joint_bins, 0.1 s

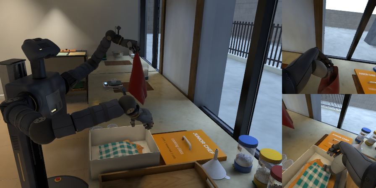R joints 97 36 -85 74 119 -62 6, 616 -84 207, -30 40 -87, 80 60 0, 40, tips 15 19 124, 21 74 126, 4 75 126, -13 75 122, -28 77 109. L joints 141 83 -91 104 77 -82 78, 489 457 447, 61 -37 -70, -65 -74 -17, 0, tips 15 -33 123, 22 -46 124, 4 -45 124, -13 -47 122, -28 -48 110. Torso joints 560. Base. Camera 809 -985 707, -19 92 -35, 98 21 1

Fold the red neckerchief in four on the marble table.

128 128 128 128 128 128 128 108 128 128 128 128 128 128 128 128 128 128 128 128 128 128 128 128 128 128 128 128 129 128 0 128 128 128 128 128 128 128 128 128 128 128 128 128 128 128 128 128 128 129
